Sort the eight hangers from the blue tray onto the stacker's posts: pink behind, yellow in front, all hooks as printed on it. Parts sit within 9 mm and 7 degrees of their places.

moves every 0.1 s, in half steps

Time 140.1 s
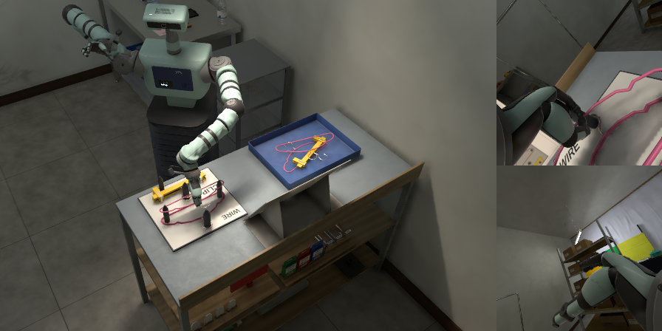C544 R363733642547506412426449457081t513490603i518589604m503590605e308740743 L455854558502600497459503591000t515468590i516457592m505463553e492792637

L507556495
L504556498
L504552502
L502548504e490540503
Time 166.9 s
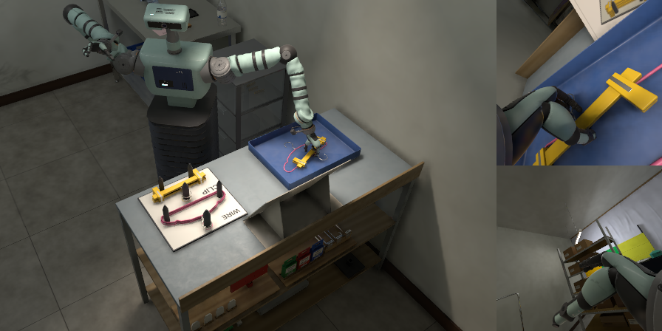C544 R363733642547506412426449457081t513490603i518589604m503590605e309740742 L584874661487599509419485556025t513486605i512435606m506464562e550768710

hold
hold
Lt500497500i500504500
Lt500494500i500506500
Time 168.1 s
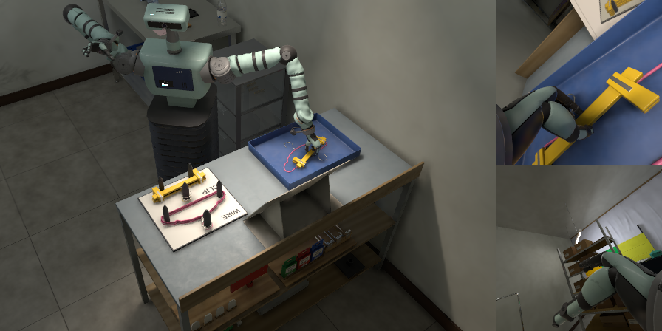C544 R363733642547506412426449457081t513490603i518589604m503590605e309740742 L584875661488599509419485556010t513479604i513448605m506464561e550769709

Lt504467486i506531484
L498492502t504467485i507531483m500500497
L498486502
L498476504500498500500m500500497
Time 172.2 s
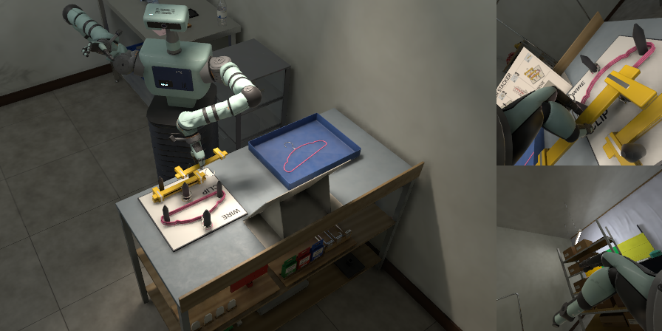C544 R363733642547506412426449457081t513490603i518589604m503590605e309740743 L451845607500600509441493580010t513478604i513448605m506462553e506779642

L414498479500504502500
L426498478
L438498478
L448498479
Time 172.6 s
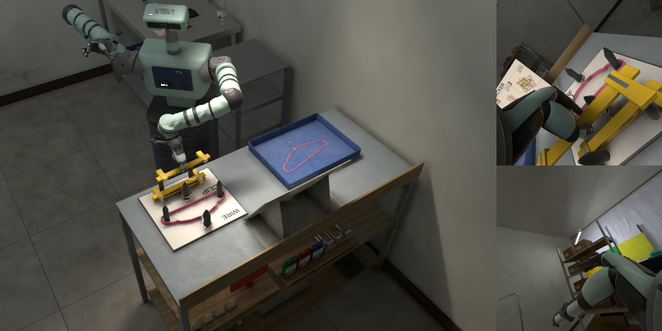C544 R363733642547506412426449457081t513490603i518589604m503590605e309740743 L433845602500600509442492581010t513478604i513448605m506462553e489778637

L463498486
L477498492498502500500
hold
L500496500
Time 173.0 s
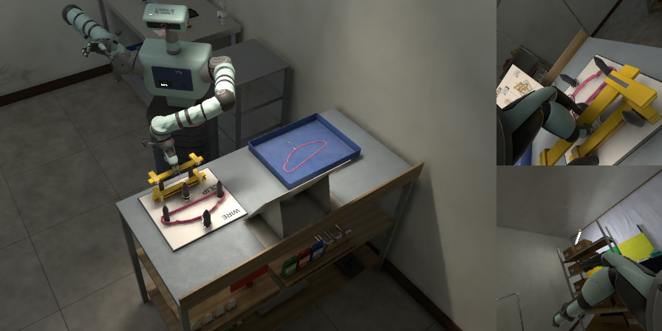C544 R362733642547506412426449457081t513490603i518589604m503590605e309740743 L427846599500600509443493582010t513478604i513448605m506462553e483779636

hold
hold
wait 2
L504498502
L506498503
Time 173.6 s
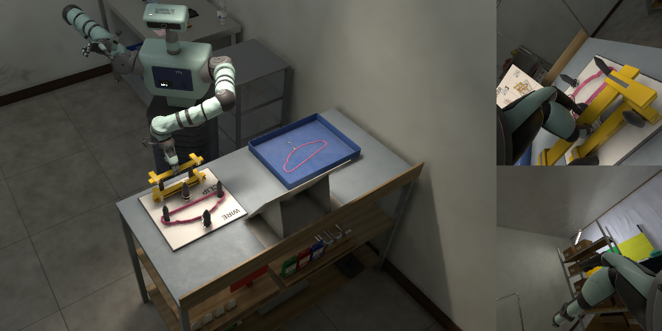C544 R363733642547506412426449457081t513490603i518589604m503590605e309740743 L427846599500600509443493582010t513478604i513448605m506462553e483779636

hold
hold
hold
L502506500500502500500
L504518500500504500500
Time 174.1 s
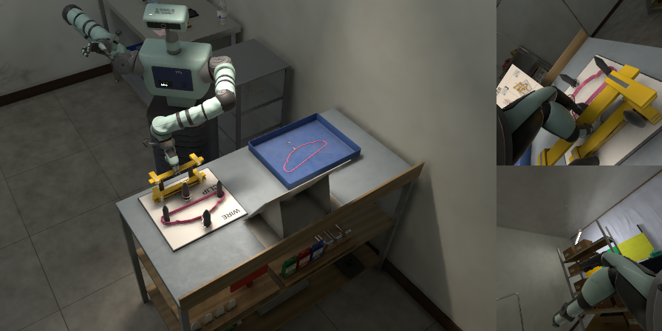C544 R363733642547506412426449457081t513490603i518589604m503590605e309740743 L428846599500600509443493582010t513478604i513448605m506462553e483780636

L504534500e494516497
L504548500500502500500e490520497
L502550500500502500500
L502546502
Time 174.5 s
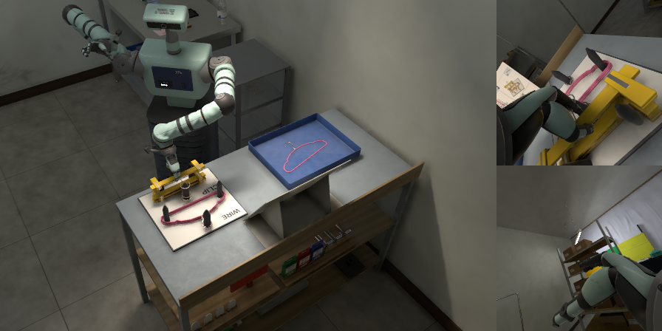C544 R363733642547506412426449457081t513490603i518589604m503590605e309740743 L428856599501600509445493583010t513478604i513448605m506462553e482784636

L502538502
L502530502500500500500
L502520502e490506499
L502510502e490496499
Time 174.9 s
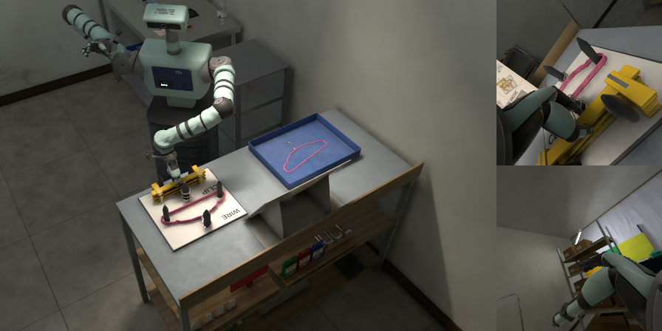C544 R363733642547506412426449457081t513490603i518589604m503590605e309740743 L428864599501600509445493583010t513478604i513448605m506462553e480788636

L502502502
hold
hold
Lt501482495i503517494
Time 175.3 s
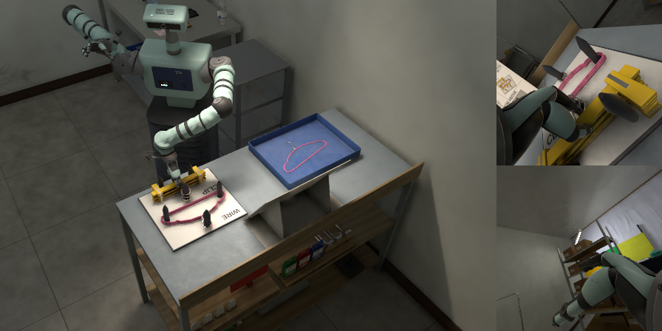C544 R363733642547506412426449457081t513490603i518589604m503590605e308740743 L428865599501600509445493583010t513478604i513448605m506462553e480788635

Lt501500500i500501500
Lt500501500i500499500
Lt500501500i500499500
Lt500501499i500499499
Lt500502500i500498500
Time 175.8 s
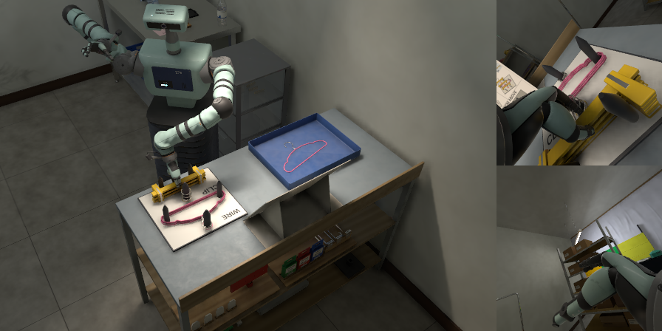C544 R363733642547506412426449457081t513490603i518589604m503590605e308740743 L428865599501600509445493583014t513480605i513445606m506462553e480788636

Lt500507500i500492500m500500502
Lt499505500m500501506
Lt499502500m499501507
Lm499501506
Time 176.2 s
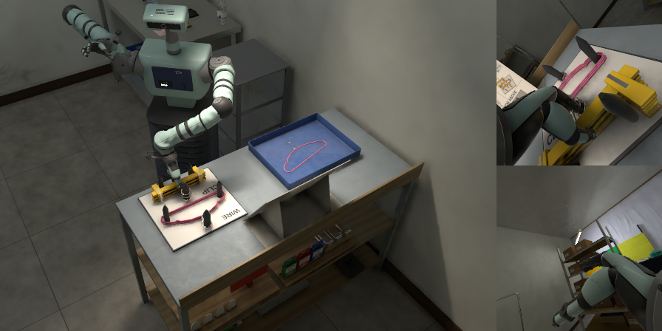C544 R363733642547506412426449457081t513490603i518589604m503590605e308740743 L428865599501600509445493583022t513485604i513438606m506464558e480788636

L502492502t500499500m500500504
L502482502
L502466502
L502446500m500500501
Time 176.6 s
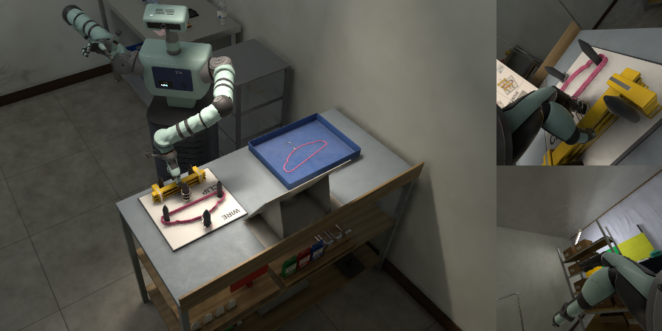C544 R363733642547506412426449457081t513490603i518589604m503590605e308740743 L428861599501600509445493583022t513484604i513437606m506464562e480785636

L502434500
L500430502
L502440502
L502460502
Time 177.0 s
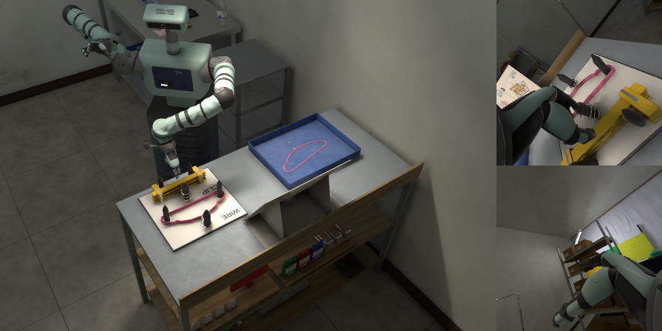C544 R363733642547506412426449457081t513490603i518589604m503590605e308740743 L428848599501600509445493583022t513484604i513437606m506464562e482776637

L502476502
hold
hold
hold
Li500499500
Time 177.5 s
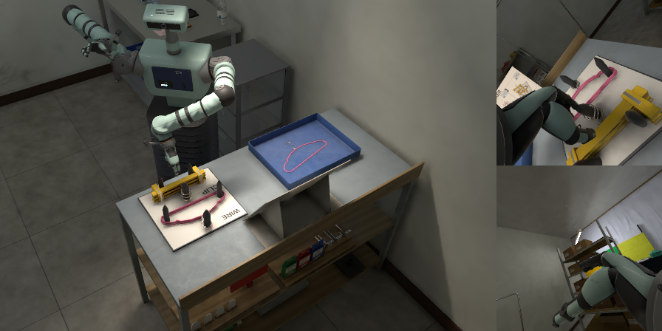C544 R363733642547506412426449457081t513490603i518589604m503590605e309740743 L428845599501600509445493583022t513484604i513437606m506464562e482774637

Lt500506501i500493501
Lt500515501i500483500
Lt500522499i500478498
Lt500520498i500482497
